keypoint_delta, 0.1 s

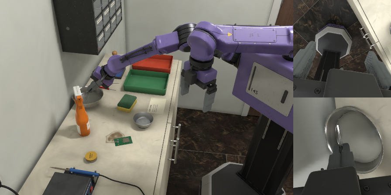R -257 776 1082, -65 74 16, 75 66 -6, 5. L 161 542 703, 0 100 0, -57 0 82, 94. Camera 854, 1 61 79, 100 -1 0

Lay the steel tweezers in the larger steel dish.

R496513512488487504492495503 L500500500
